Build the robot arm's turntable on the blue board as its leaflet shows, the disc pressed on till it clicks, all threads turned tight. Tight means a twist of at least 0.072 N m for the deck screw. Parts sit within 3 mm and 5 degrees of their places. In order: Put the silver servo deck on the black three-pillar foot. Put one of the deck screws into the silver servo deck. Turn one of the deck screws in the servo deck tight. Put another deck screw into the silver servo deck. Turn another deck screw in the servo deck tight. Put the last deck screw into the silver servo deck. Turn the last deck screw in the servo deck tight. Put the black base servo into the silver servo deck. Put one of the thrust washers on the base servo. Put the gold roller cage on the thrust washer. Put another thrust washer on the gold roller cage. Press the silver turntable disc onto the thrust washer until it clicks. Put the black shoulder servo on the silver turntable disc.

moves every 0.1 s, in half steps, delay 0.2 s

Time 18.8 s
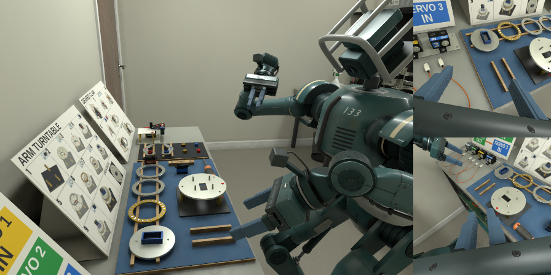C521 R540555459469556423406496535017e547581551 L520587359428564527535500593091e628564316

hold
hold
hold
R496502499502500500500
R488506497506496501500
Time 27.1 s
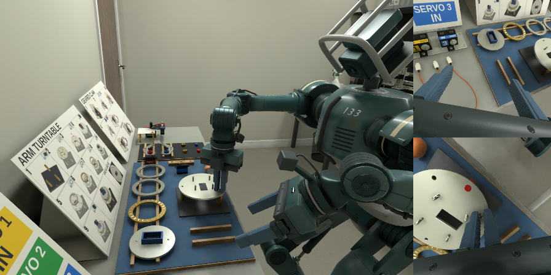C521 R515608420499600500588501453008e531561494 L521586355428564526534500594091e631563316

R500504500499612498500
R500504500500612500500
R500504500500614500500
R500504500500614500500
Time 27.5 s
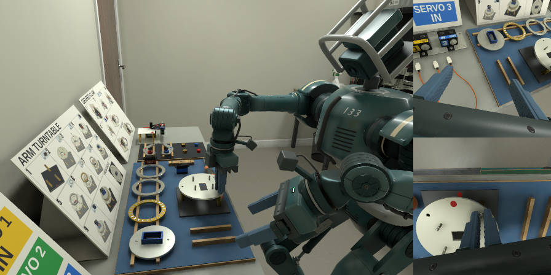C521 R515608420499600500520500402008e531561494 L521586355428564526534500594091e631563316

R500504500500612500500
R500504500500612500500
R500504500498614500500
R500504500498614500500
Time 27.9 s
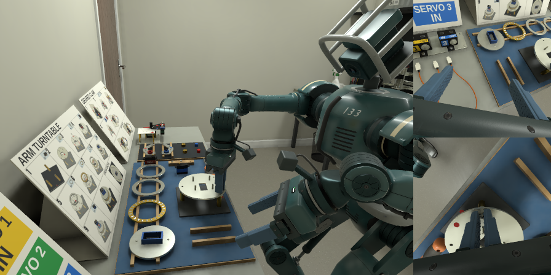C521 R515608420499600500449499414008e532561494 L521586355428564526534500594091e631563316

R500504500500614498500
R500504500500614498500
R500504500500614500500
R500504500500614500500
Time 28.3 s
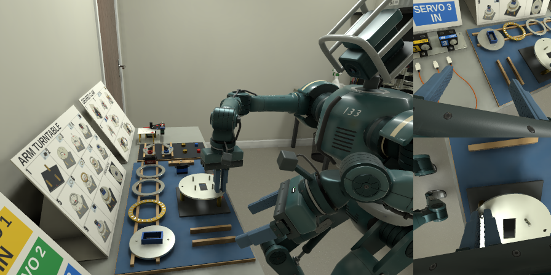C521 R515608420499600500400499491008e532561494 L521586355428564526534500594091e631563316

R500502500500614500500
R500502500500614500500
R500502500500612500500
R500502500498612500500
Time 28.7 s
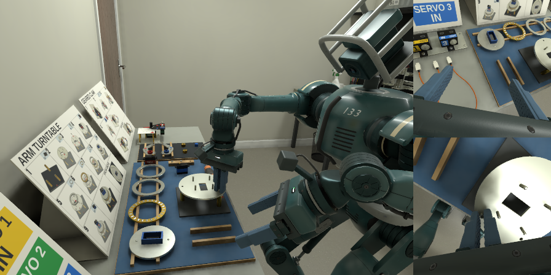C521 R515608420499600500420499560008e532562494 L521586355428564526534500594091e631563316

R500502500498612500500e500496500
R500502500500612498500
R500502500500612498500
R500502500500610500500
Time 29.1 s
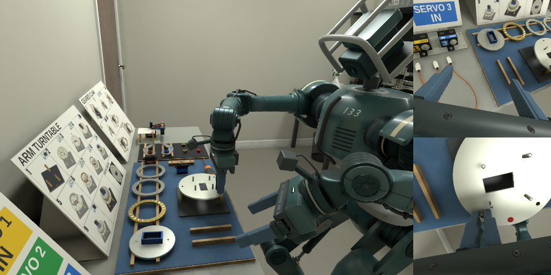C521 R515608420499600500492500600008e531561494 L521586355428564526534500594091e631563316

R500502500500612500500
R500502500500612500500
R500502500500612500500
R500502500500610500500
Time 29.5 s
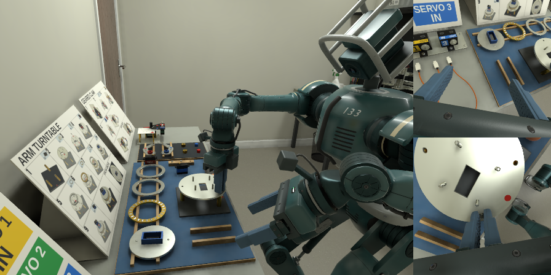C521 R515608420499600500568501573008e531561494 L521586355428564526534500594091e631563316

R500502498500604500500
R500502498500566498500
R500502500499524498500
R500502500498504500500
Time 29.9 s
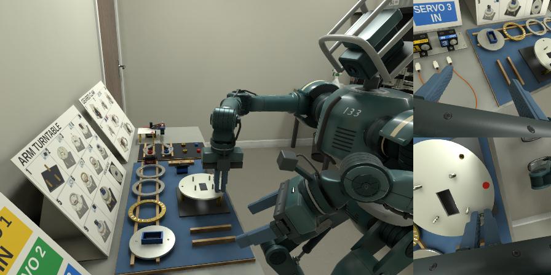C521 R515608420499600500600501505008e532561494 L521586355428564526534500594091e631563316

hold
R500502498500498500510
R500502498500498500505
hold
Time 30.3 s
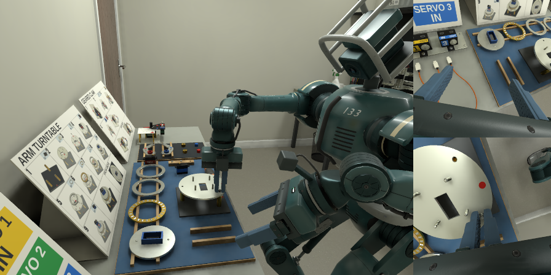C521 R515608420500600500600500500009e531561494 L521586355428564526534500594091e631563316

R500500500500500500500
R500500502500492500500
R500500500500454500500
R500500500500412500500
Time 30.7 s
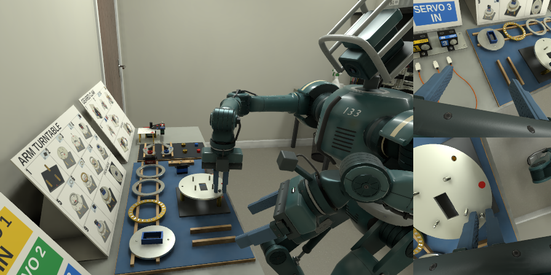C521 R515609420500600500600500503013e531562494 L521586355428564526534500594091e631563316

R500498500500392500500
R500500500500388502500
R500500500500388502500
R500500500500388500500
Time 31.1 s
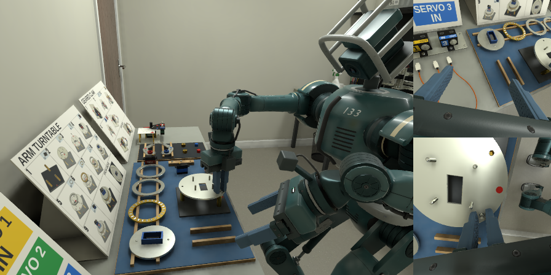C521 R515609420500600500573500569013e531561494 L521586355428564526534500594091e631563316

R500500500500390500500
R500500500500388500500
R500500500500388502500
R500500500500388502500
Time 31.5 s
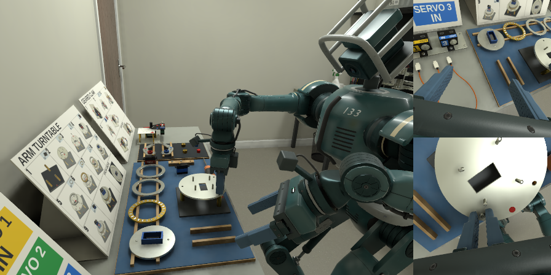C521 R515609420500600500509500600013e532561494 L521586355428564526534500594091e631563316

R500500500500388500500
R498500500500388500500
R500500500500390500500
R500500500500390500500
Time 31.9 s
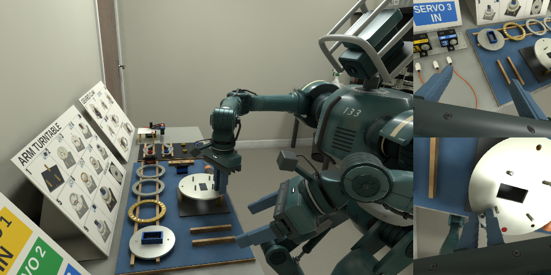C521 R515609420500600500424500565013e532561494 L521586355428564526534500594091e631563316

R500500500500388500500
R500500500500388502500
R500500500500390502500
R500500500500390500500
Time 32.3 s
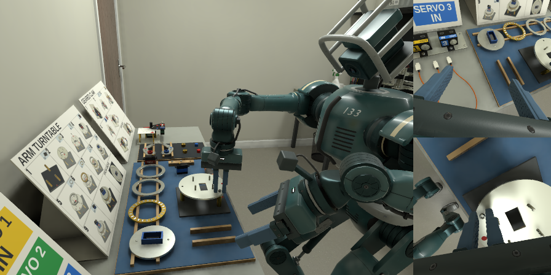C521 R515609420499600500401499487013e531561494 L521586355428564526534500594091e631563316

R500500500500388500500
R500500500500388500500
R500500500500388500500
R500500500500390500500
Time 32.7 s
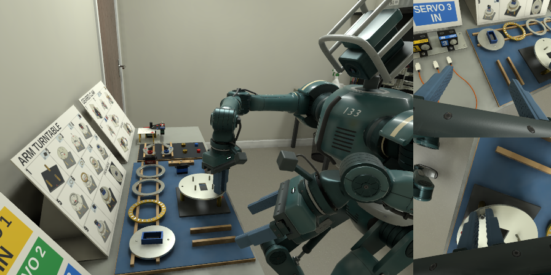C521 R515609420499600500443499418013e531560494 L521586355428564526534500594091e631563316

R500500500500390500500
R500500500500388500500
R500500500500388500500
R500500500500388502500
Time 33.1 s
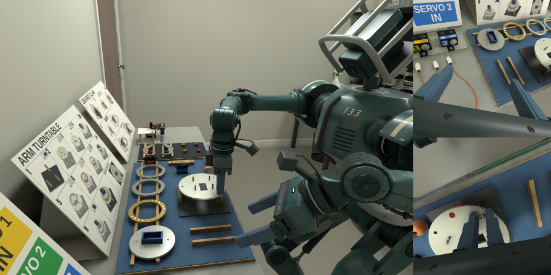C521 R515609420500600499523500403013e531560494 L521586355428564526534500594091e631563316

R500500500500388502500
R500500500502396500500
R500500500502436500500
R500500500500476500500
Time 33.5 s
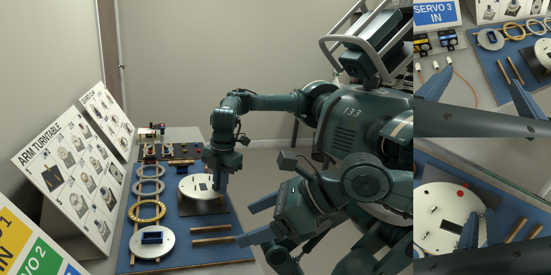C521 R515609420499600500586500450013e531560494 L521586355428564526534500594091e631563316

hold
R500500500500500500487
hold
hold
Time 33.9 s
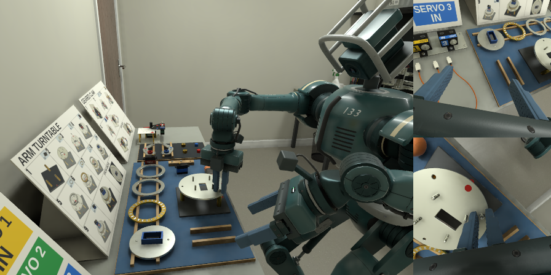C521 R515609420499600500591500459009e531560494 L521586355428564526534500594091e631563316

hold
R500500500500508500500
R500500500500546500500
R500500500500588500500
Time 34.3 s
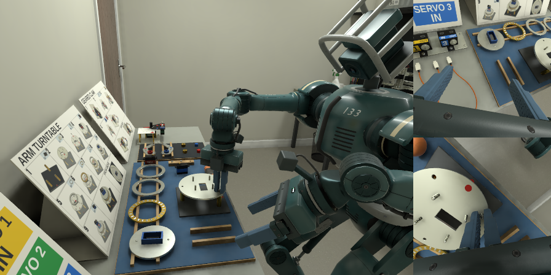C521 R515609420499600500590501457008e531560494 L521586355428564526534500594091e631563316

R500500500500608500500
R500500500498612500500
R500500500498612500500
R500500500498612500500
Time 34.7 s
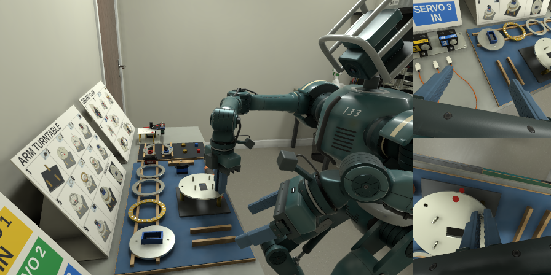C521 R515609420499600500548501412008e532560494 L521586355428564526534500594091e631563316

R500500500500612498500
R500500500500612498500
R500498500500612500500
R500498500500612500500
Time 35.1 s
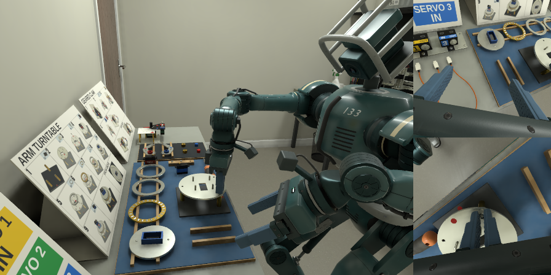C521 R515609420500600500457500410008e532560494 L521586355428564526534500594091e631563316

R500498500500612500500
R500498500500612500500
R500498500500612500500
R500498500500612500500
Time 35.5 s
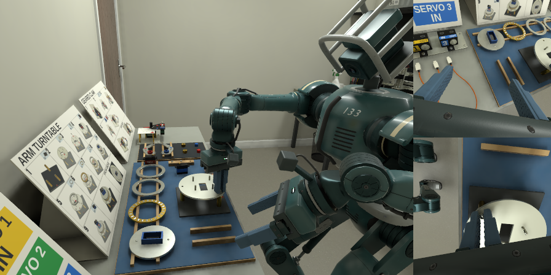C521 R515609420499600500404500471008e532560494 L521586355428564526534500594091e631563316

R500498500500612500500
R500498500500612500500
R500498500500612500500
R500498500500612500500e500510502
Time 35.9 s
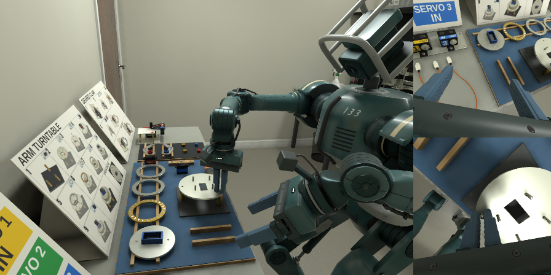C521 R515609420500600500409500542008e532560494 L521586355428564526534500594091e631563316

R500498500500612500500
R500498500500612500500
R500498500500612500500
R500498500500612500500
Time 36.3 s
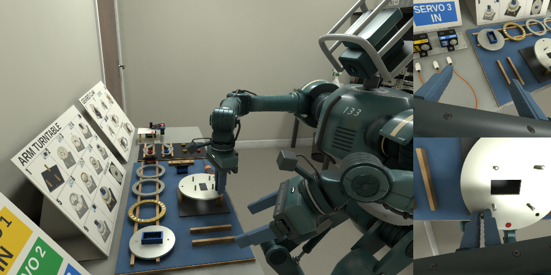C521 R515609420500600500481500598008e532561494 L521586355428564526534500594091e631562316

R500498500500610500500
R500498500500612500500
R500498500500612500500
R500498500500610500500
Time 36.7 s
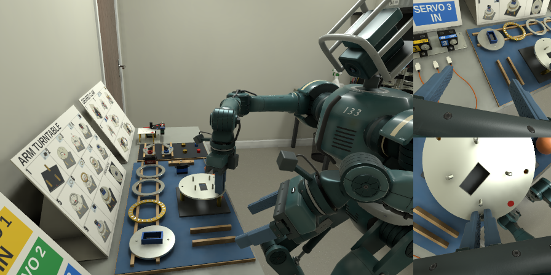C521 R515609420499600500552500586008e531562494 L521586355428564526534500594091e631562316

R500498500500612500500
R500498500500604500510
R500498500500566500505
hold
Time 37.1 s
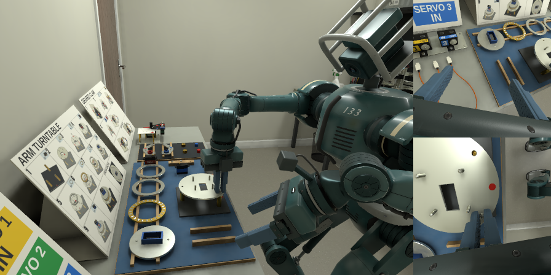C521 R515609420499600500598501520008e531562494 L521586355428564526534500594091e631562316

hold
hold
hold
R500500500500454500500
R500500500500408500500
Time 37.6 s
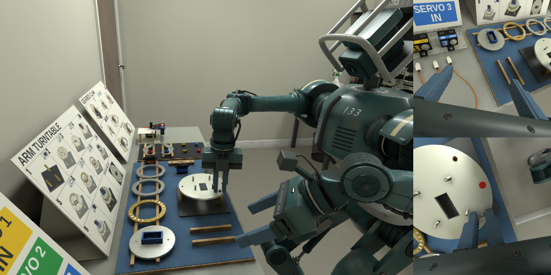C521 R515609420499600500600501501013e532562494 L521586355428564526534500594091e631562316

R500500500500390500500
R500500500500388500500
R500500500500388500500
R500500500500390500500
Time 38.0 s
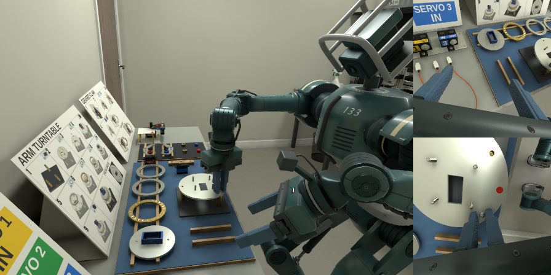C521 R515609420499600500572501569013e532561494 L521586355428564526534500594091e631562316

R500500500500390500500
R500500500500388500500
R500500500500386502500
R500500500500388502500
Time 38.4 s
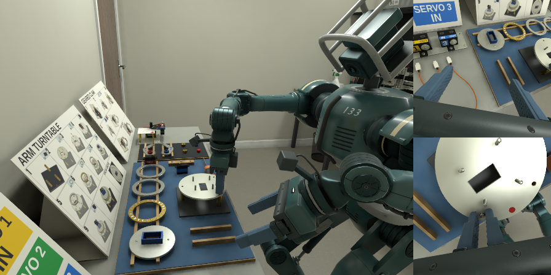C521 R515609420500600500509500600013e532561494 L521586355428564526534500594091e631562316

R500500500500390500500
R500502500500388500500
R500500500500388500500
R500500500500390500500
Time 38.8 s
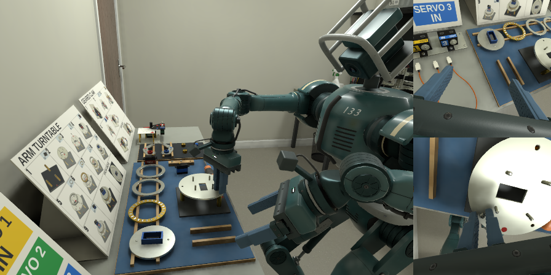C521 R515609420500600500431500573013e531561494 L521586355428564526534500594091e631562316

R500500500500388500500
R500500500500388502500
R500500500500388502500
R500500500500388500500
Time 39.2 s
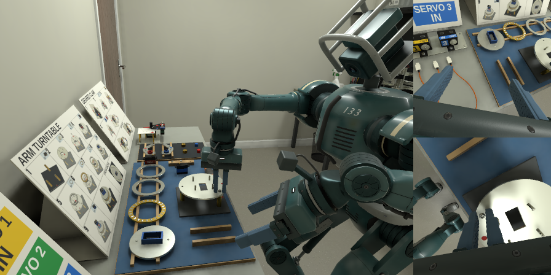C521 R515609420499600500401499487013e531561494 L521586355428564526534500594091e631562316

R500500500500388500500
R500500500500388500500
R500500500500390500500
R500500500500390500500
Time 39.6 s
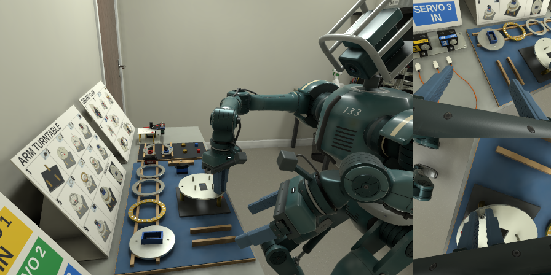C521 R515609420499600500435499424013e531560494 L521586355428564526534500594091e631562316

R500500500500388500500
R500500500500388500500
R500500500500388502500
R500500500500388502500
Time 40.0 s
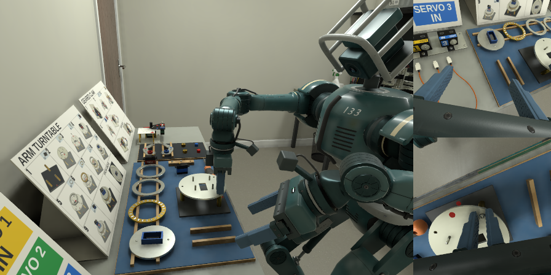C521 R515609420500600499512499401013e531560494 L521586355428564526534500594091e631562316

R500500500502388500500
R500500500502396500500
R500500500500434500500
R500500500500476500500
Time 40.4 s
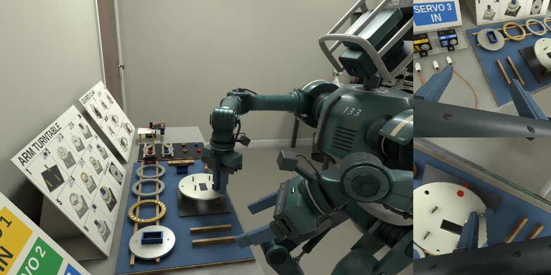C521 R515609420499600500586500449013e531560494 L521586355428564526534500594091e631562316

R500500500500496500500
R500500500500500500487
hold
hold
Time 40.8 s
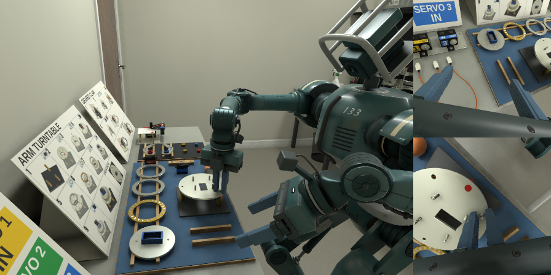C521 R515609420500600500591500459013e531560494 L521586355428564526534500594091e631562316

hold
R500500500500508500500
R500500500500546500500
R500500500500588500500
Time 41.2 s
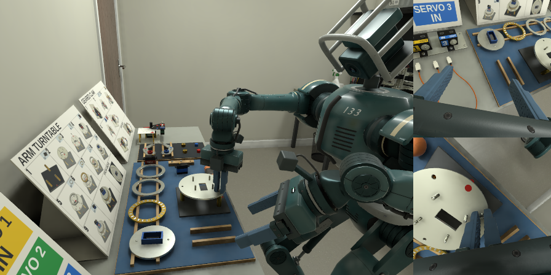C521 R515609420500600500590500457008e531560494 L521586355428564526534500594091e631562316

R500500500500608500500
R500500500500612500500
R500500500500610500500
R500500500500610500500
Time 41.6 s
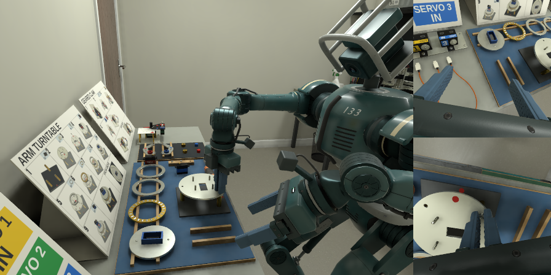C521 R515609420499600500538500407008e531560494 L521586355428564526534500594091e631562316

R500500500500612500500
R500500500498612500500
R500498500498612500500
R500498500500612500500
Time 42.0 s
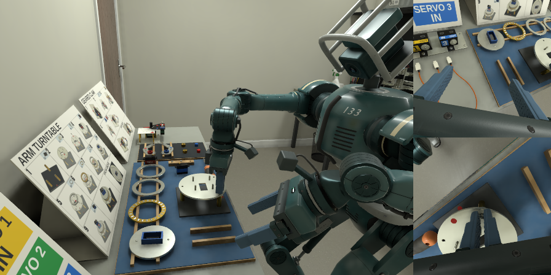C521 R515609420499600500457499410008e531560494 L521586355428564526534500594091e631562316

R500498500500612500500
R500498500500612500500
R500498500498610500500
R500498500498612500500
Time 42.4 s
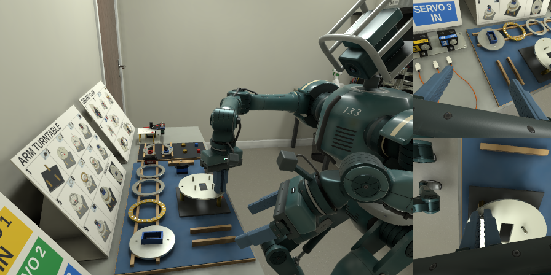C521 R515609420499600500404499471008e531560494 L521586355428564526534500594091e631562316

R500498500500612500500
R500498500500612500500
R500498500500612500500
R500498500500612500500
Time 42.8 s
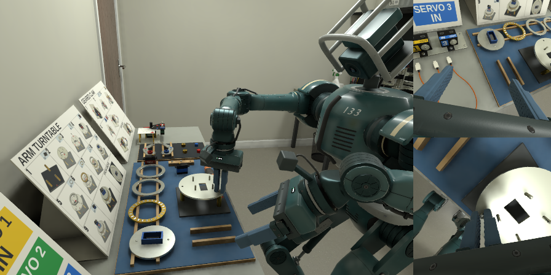C521 R515609420499600500409499543008e531560494 L521586355428564526534500594091e631562316

R500498500500612500500
R500498500500610500500e500510500
R500498500500610500500
R500498500498612500500
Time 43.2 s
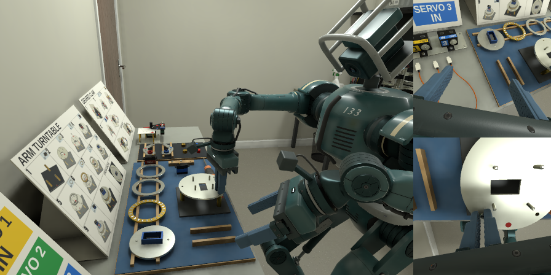C521 R515609420499600500471500596008e531560494 L521586355428564526534500594091e631562316

R500498500498612500500
R500498500500610498500
R500498500500612498500
R500498500500614500500
